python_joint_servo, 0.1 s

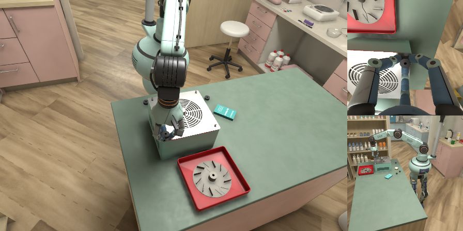R joints 112 59 52 4 70 96, -253 -628 1005, 0 0 -100, -87 49 0, 19, tips 0 -18 146, 15 9 146, -15 9 146. Torso joints 318. Base. Camera -414 -1019 1560, 29 61 -74, 93 -35 7
arm.servo_j([1.951, 1.026, 0.916, 0.075, 1.227, 1.677])
arm.gripper.move(0.019)
arm.move_thumb(0.000, -0.018, 0.146)
arm.move_index(0.015, 0.009, 0.146)
arm.move_middle(-0.015, 0.009, 0.146)
torso.move(0.318)
base.move(0.000, 0.000, 0.000)

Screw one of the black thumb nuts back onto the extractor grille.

arm.servo_j([1.950, 1.027, 0.913, 0.074, 1.231, 2.167])
arm.gripper.move(0.005)
arm.move_thumb(0.000, -0.006, 0.140)
arm.move_index(-0.001, -0.001, 0.137)
arm.move_middle(0.001, 0.000, 0.137)
